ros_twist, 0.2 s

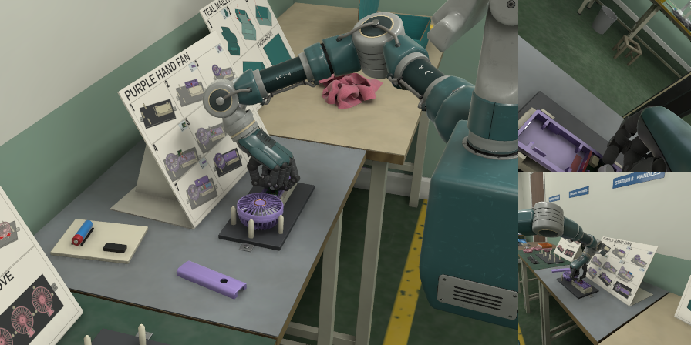R 477 -292 39, -2 2 -100, -100 -8 2, 6, tips 18 31 106, 19 60 107, 6 45 63, -10 43 56, -22 41 51. Base. Camera -3 941 783, 34 -82 -47, -92 -39 1

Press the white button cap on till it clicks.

twist: {linear: {x: -0.001, y: 0.002, z: 0.090}, angular: {x: 0.00, y: 0.00, z: 0.00}}
gripper: {position: 0.009}
thumb: {thumb_x: -0.005, thumb_y: -0.008, thumb_z: -0.001}
index: {index_x: -0.005, index_y: 0.012, index_z: 0.000}
middle: {middle_x: 0.000, middle_y: -0.005, middle_z: 0.015}
ring: {ring_x: 0.001, ring_y: -0.005, ring_z: 0.010}
little: {little_x: 0.001, little_y: -0.005, little_z: 0.007}
cmd_vel: {linear: {x: 0.000, y: 0.000}, angular: {z: 0.00}}
